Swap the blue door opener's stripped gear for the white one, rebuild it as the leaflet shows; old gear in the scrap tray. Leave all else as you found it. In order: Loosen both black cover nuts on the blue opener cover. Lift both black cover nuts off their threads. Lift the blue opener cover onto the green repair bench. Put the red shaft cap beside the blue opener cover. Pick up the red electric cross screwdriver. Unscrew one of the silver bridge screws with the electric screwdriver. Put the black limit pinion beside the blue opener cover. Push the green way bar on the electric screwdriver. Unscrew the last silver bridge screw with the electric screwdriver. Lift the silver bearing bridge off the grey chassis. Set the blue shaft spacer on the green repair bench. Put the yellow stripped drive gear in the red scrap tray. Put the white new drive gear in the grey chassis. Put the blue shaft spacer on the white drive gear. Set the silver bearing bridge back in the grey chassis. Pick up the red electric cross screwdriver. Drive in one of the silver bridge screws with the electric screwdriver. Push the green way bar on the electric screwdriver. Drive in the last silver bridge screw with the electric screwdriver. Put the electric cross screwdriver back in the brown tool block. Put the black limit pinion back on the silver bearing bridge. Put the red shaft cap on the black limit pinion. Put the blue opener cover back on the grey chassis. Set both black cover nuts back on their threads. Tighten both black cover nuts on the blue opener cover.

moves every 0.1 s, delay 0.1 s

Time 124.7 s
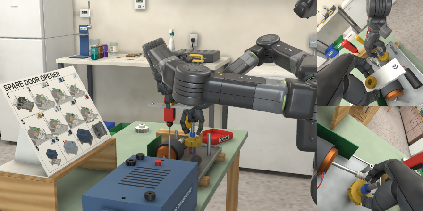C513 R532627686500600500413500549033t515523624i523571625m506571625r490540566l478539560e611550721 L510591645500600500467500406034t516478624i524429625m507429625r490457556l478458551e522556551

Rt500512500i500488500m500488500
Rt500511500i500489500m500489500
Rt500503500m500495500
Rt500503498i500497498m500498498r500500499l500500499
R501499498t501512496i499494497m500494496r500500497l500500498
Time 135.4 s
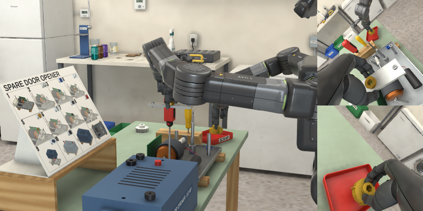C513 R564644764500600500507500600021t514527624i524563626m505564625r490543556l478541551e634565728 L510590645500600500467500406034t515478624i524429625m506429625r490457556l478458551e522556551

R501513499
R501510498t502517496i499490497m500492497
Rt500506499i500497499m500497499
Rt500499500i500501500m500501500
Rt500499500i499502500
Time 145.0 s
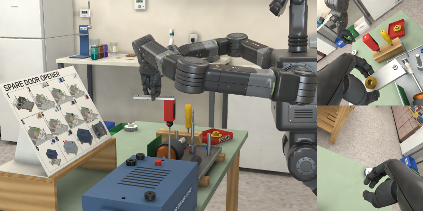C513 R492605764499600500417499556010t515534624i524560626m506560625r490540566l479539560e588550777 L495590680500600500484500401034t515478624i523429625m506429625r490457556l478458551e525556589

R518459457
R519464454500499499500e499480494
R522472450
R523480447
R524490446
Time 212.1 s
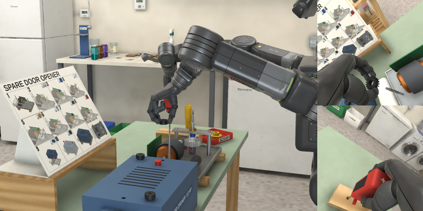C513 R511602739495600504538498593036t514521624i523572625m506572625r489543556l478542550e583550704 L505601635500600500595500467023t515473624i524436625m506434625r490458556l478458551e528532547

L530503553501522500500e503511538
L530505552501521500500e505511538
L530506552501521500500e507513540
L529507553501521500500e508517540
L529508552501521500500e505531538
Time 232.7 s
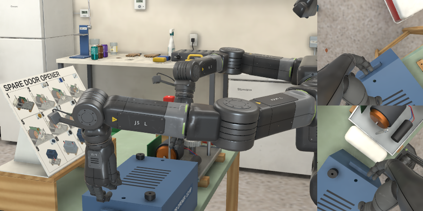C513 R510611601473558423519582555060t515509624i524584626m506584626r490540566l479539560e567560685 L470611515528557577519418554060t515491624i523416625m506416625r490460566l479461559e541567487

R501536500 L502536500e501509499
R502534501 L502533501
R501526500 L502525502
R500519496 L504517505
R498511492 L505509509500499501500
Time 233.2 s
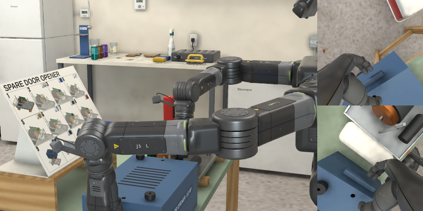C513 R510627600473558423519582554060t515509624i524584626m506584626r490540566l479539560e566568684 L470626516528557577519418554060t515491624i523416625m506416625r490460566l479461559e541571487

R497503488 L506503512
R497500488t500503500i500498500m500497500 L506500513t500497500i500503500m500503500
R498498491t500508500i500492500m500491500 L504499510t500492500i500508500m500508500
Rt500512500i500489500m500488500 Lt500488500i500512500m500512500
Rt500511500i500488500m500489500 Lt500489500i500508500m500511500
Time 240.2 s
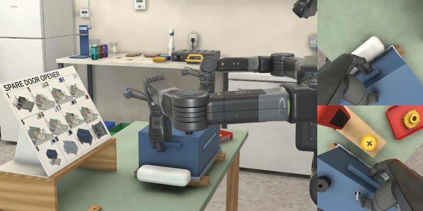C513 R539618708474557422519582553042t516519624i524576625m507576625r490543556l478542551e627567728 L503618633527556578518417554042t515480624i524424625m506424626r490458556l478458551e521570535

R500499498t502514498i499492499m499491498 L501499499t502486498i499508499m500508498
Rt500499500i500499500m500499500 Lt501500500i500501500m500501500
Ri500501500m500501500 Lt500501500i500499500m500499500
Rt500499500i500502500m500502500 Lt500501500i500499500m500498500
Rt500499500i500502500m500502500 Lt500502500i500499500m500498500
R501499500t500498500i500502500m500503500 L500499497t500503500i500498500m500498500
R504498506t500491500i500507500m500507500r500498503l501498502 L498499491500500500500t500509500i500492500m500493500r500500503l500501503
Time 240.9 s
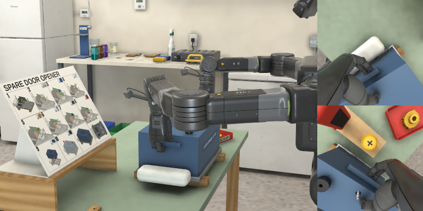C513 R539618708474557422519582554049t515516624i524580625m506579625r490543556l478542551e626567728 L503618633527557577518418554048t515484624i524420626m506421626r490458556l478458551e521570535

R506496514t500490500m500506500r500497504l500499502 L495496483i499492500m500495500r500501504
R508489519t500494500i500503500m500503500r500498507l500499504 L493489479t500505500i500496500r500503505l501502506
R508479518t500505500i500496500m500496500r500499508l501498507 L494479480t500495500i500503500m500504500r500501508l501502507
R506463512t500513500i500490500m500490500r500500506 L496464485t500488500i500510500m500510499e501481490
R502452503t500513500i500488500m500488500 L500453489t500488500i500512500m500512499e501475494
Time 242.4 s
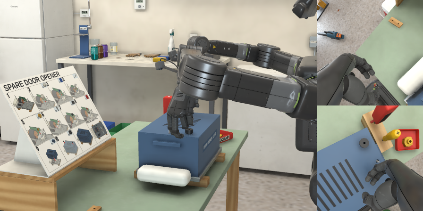C513 R534598687509577437490563577026t515527623i524569625m506569624r490540565l478539559e609558722 L519598590519593530550464578034t515478624i523429625m506429625r490460566l478461559e526546518

R491499462517470505500 L525501463477512517500e517451511
R491500463516470507500 L520501470482509514500e516459513
R491499464515471509500 L511500482490505508500e511475510
R492500463514471510500 Le505489505
R493500463513471511500
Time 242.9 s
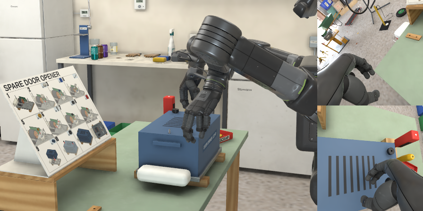C513 R530598671523592469446538575034t515522624i524571625m506571625r490540566l479539560e597553715 L527599575500600501566500575034t515478624i524428625m506429625r490460566l478461560e534526522

R493500463512470513500
R494500464510470514500
R495500465509471515500
R496500467507472515500
R496500471505475513500
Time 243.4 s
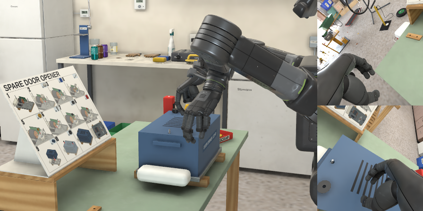C513 R526599653507600498408508539034t515522624i524571625m506571625r490540566l479539560e590552711 L527599575500600501566499575034t515478624i524428625m506429625r490460566l478461560e534525522

R498500481502484509500
R500500492
R501499499500499501500
R501499500
hold
hold
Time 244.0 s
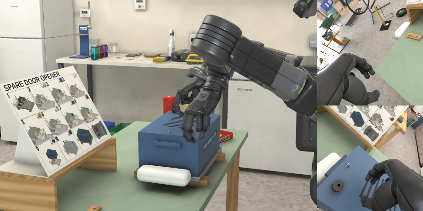C513 R525600648500600501403500525034t515522624i524571625m506571625r490540566l479539560e590553711 L527599575500600501566499575034t515478624i524428625m506429625r490460566l478461560e534525522

hold
L501500499
hold
hold
R501499499 L502499499
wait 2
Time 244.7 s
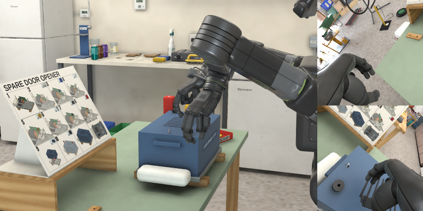C513 R525600648500600501403500525034t515522624i524571625m506571625r490540566l479539560e590553711 L527600575500600501566499575034t515478624i524428625m506429625r490460566l478461560e534525522

B501497501
B504490502
B508478505
R501500504 B512466507
B515455509
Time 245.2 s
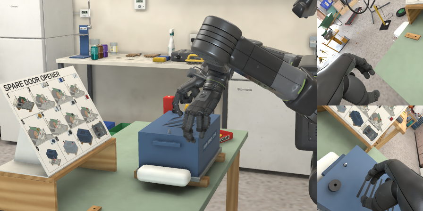C513 R524599654500600501403499524034t515522624i524571625m506571625r490540566l479539560e588553719 L527600581500600501565499576034t515478624i524428625m506429625r490460566l478461560e535525530

R501500505499500500500 B518447510
B520441512
B522438513
B522436514
L500499499 B522437513
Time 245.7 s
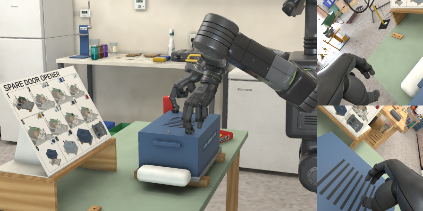C513 R522600682500600500402500519034t515522624i524571625m506571625r490540566l479539560e582553749 L528600610500600501562499579034t515478624i524428625m506429625r490460566l478461560e537525557

B520442512
B519448511
B516456509
B512465507
L501500496500500500500 B508476505
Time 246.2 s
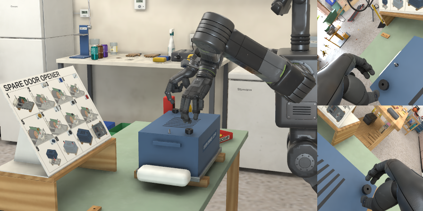C513 R518600705500600500401500516034t515522624i524571625m506571625r490540566l479539560e577553771 L527599633500600500559500581034t515478624i524428625m506429625r490460566l478461560e538525578

B504489503
hold
hold
L500499498
hold
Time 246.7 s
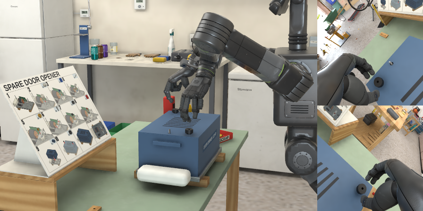C513 R518599707500600501401500515034t515522624i524571625m506571625r490540566l479539560e575553776 L527600635500600500558500581034t515478624i524428625m506429625r490460566l478461560e539525583

hold
hold
hold
hold
R498507499 L499507494
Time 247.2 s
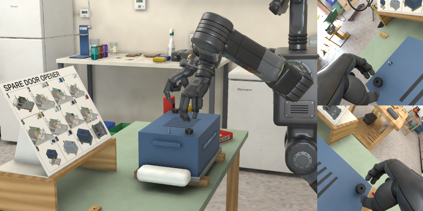C513 R518600708500600500401500515034t515522624i524571625m506571625r490540566l479539560e576553777 L527600636500600500558500581034t515478624i524428625m506429625r490460566l478461560e539525584

R495516500 L497516491
R495521500 L497521491
R497518500 L498519495
R500514500 L500514498
R501511500t500503500i500499500m500497500 L501511499t500497500i500503500m500503500
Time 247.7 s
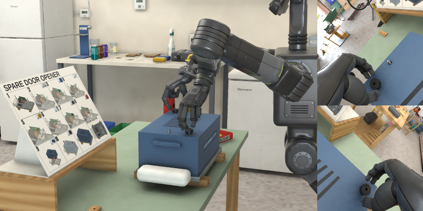C513 R516608708500600500401500515034t515522624i524571625m506571625r490540566l479539560e575557776 L525608633500600500558500581034t515478624i524428625m506429625r490460566l478461560e536530582

Rt500508500i500493500m500492500 L502506500t500492500i500508500m500508500
Rt500512500i500489500m500489500 Lt500493500i500507500m500506500
R501499500m500495500 Lt500492498i500504499m500503498r500500499l500500499
Rt500498500i500496500m500500499 Lt501483495i499507498m499507497r500500497l501500498
Rt500506498i499499499m500496498 Lt503474491i498512496m499512495l501499497
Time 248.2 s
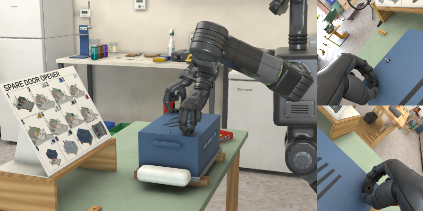C513 R516609708500600500401500515021t515528625i524563626m506565626r490540566l479539560e575558776 L525610633500600500558500581020t515470624i524435625m506435624r490460565l479461559e536531583

R501499500t502517494i498494497m500490496r500500497l500500498 L500498500t503475491i498513496m499513495r500500497
R501494500t503528490i498489496m499486495l501500497 L501494500i498514496m500513495r500500497l501500497
R503489500t503528489i498488496m499486494r500500497 L500489500r500500497l500500498
R509484498500501500500t503527490r500500497l501501497 L495485500500502500500r500500497l500500498
R518484497500502500500i498487496m500486494r500500497 L487485501500505500500r500500497l500500498
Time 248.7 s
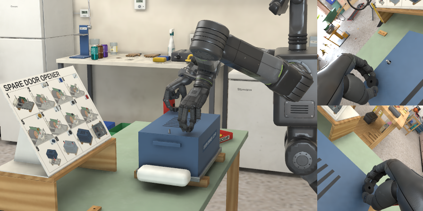C513 R516607708500600500401500516018t515530624i524563625m506564625r490540563l479539557e575557776 L525607633500600500559500581018t515469624i524436625m506436624r490460561l479461555e536530582

R529488495500503500500r500500497l500500498 L475488503500509500500
R537494494500504500500r500500497l500500498 L466493504500511500500t502475490r500499497l500499498e503499494
R537498493500504500500 L465497504500511500500e501502496
R531500494r500501497l500501498 L472500503500509501500
R519500497 L484500502500506501500i498514495r500499499l500499499
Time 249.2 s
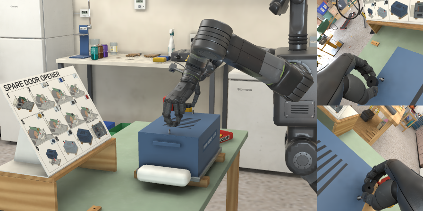C513 R531604706499600500402499521018t515530624i524562625m506564625r490540558l479540553e576554777 L510604635501600500571499571018t515468624i524435625m506436625r490459557l478459552e538530579

hold
R502499500r500501499l500501499
Lr499499499
L501499500
R501499499500501500500r500501499l500501499
hold
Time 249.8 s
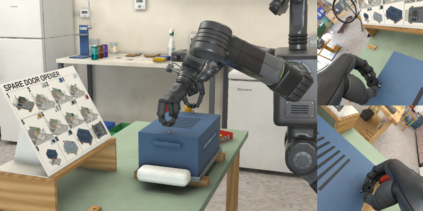C513 R533604705500600500402500522018t515530624i524562625m506564625r490542557l478542551e576554777 L508604635500600500573500569018t515469624i524436625m506436625r490458556l478459551e538531579

R501499500 L501499501
hold
hold
hold
R501501500 L502502500
R501504500 L503505500
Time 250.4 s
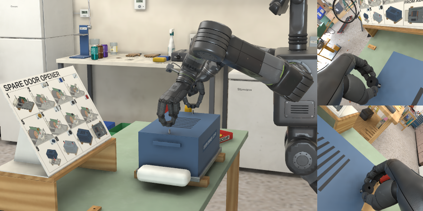C513 R533604705500600500402500522018t515530624i524562625m506564625r490542556l478542551e576554777 L508604635500600500573500569018t515469624i524436625m506436625r490458556l478459551e537531579

R502506500 L503506500
R502505500 L502505500
R502504500 L502504500
R501504500 L502504500
hold
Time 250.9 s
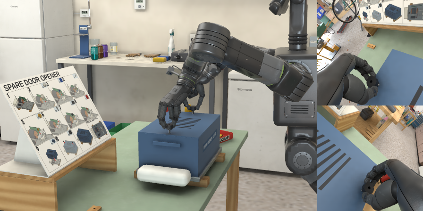C513 R533607705500600500402500522018t515530624i524562625m506564625r490542556l478542551e576556777 L509607635500600500573500569018t515469624i524436625m506436625r490458556l478459551e537532580

hold
hold
R501501499 L501501500
R501503499 L501503500
R501505500 L501505500
R501505500500503500500 L501504500500504500500
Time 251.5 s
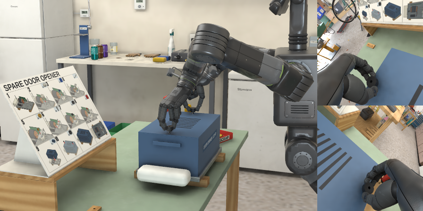C513 R533608705500600500402500522018t515530624i524562625m506564625r490542556l478542551e576557777 L509608635500600500573500569018t515469624i524436625m506436625r490458556l478459551e536533580

R501503500500521500500 L501503500500523500500
R501502500500542499500e470482465 L501501500501544500500e517507462
R501502499500556499500e467463450 L501501499501558499500
R501502499501559499500e473448444 L501501499501562500500
R501502500501557500500e482448446 L501501500500560500500
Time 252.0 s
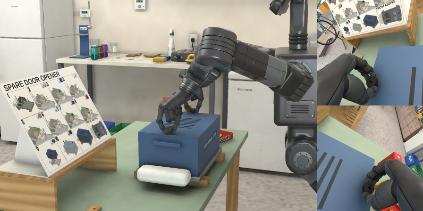C513 R533609705500600499428500570018t514530624i524562625m506564625r490542556l478542551e565545762 L509609635501600500598499519018t515469624i524436625m506436624r490458556l478459551e545537562

R502501501501554500500e490453449 L501501501500557501500
R502501501500552500500e492471459 L501501501500552500500
R501501501500549500500 L501501501501547500500
R501501501499547499500 L501501502501543500500
R502502501499547499500e492509489 L501501502501541500500e506518489
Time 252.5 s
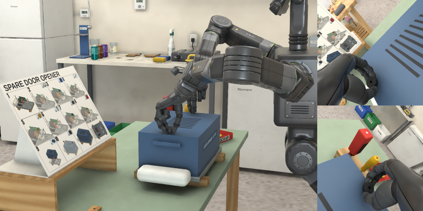C513 R533609705499600501498499600018t515530624i524562625m506564625r490542556l478542551e562533746 L509609635501600499582499442018t514469624i524436625m506436624r490458556l478459551e555544549

R502501501499548500500 L501501502501540500500e500524493
R502501500500547500500 L501501501501540500500
R502501500500547499500 L502501501501542500500
R502501500499547499500 L502501502500544500500
R502501500499549500500 L502501502500550500500t504474490m500511496r500499500
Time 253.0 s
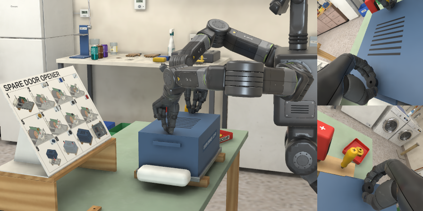C513 R533609705499600501569500572018t515530624i524562625m506563625r490542556l478542551e559537744 L509609635500600500528500404018t514469624i524437625m506437624r490458556l478459551e555552546

R502501500499553500500 L502501502500555500500
R502501500499557500500e508504522 L502501502501560499500e467505536
R502501500499559500500 L503501502500562499500
R502501500500560500500e517505535 L503500502500563499500e465501545
R502501500499561500500 L503501502500564500500
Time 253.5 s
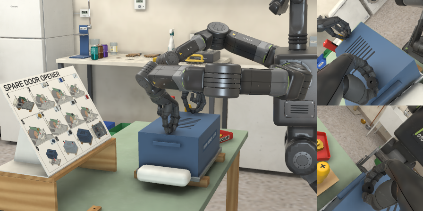C513 R533609705500600501599500483018t516530624i524562625m506563625r490542556l478542551e564540756 L509609635499600500434500425018t516470624i524437625m507437624r490457556l478459551e538555564

R502501500499560501500i497487495m499487495r499501500 L503501502500563500500e473500548
R502501499499557501500t502521493i498489496m499490496 L503500501500560500500t502478492i498510497m499508497
R501501499499540500500t501508498i499496499m500496499r500501500 L503500501499542499500t500491498i499504499m500503499e486498532
R501501499499520500500t500499500i500501500m501500500r501499500 L503501501499521499500t499500500i500499500m500499500
Ri500502500m501501500 Lt499501500i500499500m500498500
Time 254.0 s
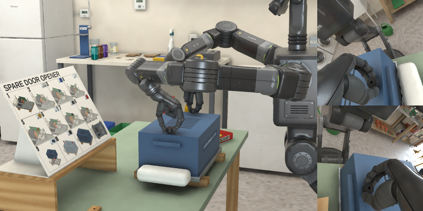C513 R534609706500600500554500416019t515529624i524562625m506563625r490543556l478542551e574539770 L509609635500600500400500502019t517471624i524437625m506438624r490457556l478459551e530554580

Rt500499500i500502500m500502500 Lt498501499i500498500m500497500
Rt500499500i500503500m500503500 Lt499501499i500497500m500497500
Rt500496500i500505500m500505500r500500501l500500501 Lt499504499i500495500m500494500r500500501l500500501
Rt500494500i500506500m500506500r499500503l500498503 Lt499505500i500495500r500501502
Rt500495500r499499503l501498505 Lm500496501r500502506l501502505
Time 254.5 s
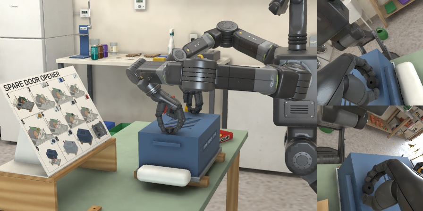C513 R533610705500600500552500414026t515526624i524566625m506567625r491542556l478542551e575539770 L509610635500600500400500505027t516475624i524433625m506433624r490457556l478459551e529554580

Rt500498500r500498507l500499503 Lt499501501i500498501m500498501r500501504l500501503
R501499500500490500500i499501500r500499505l501498503 L501499500500490500500l501503504
R501499500500470500500t500501500l501499503 L501499500500468500500m500499500r500500502l501502503e508501480
R501499500500451500500r500500502l501499504 L501499499500449500500l501501503
R500499499501442500500r500500502l500500502e469505460 L500499498500440500500r500500502e523500456
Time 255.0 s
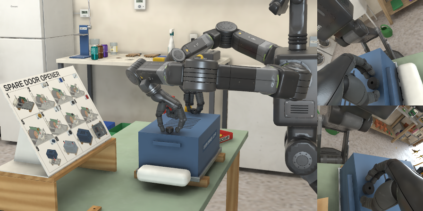C513 R534610706500600500564500423035t515522624i524571625m506571625r490540563l479539557e572540768 L509610636500600500401500489034t515478624i524429626m506429625r490459562l479462557e531555577

R501499499501440500500r500500502l500500502 L501498498501438500500r500500502
R501498499501440500500 L501498499501438500500r500500502l500499501e533498453
R502499500500441499500 L502498500501438500500
R501499501501442500500 L501498501500439500500r500501501
R502499501501445500500e492493477 L501498502500442501500r500501501e532496469
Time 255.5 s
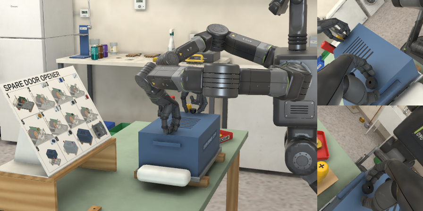C513 R533610705500600500598500519034t515522624i523571625m506571625r490540566l479539560e560542749 L509610635501600500466500406034t515478625i524429626m506429625r490459565l479461559e547555553

R501499501501447500500 L501498502500447501500
R501499501501450500500 L502498502501452501500
R501500501500451500500e503484491 L502499501501456501500
R501499501500451500500e507476492 L502499501501458500500
R501498501500450500500 L502498501500458500500
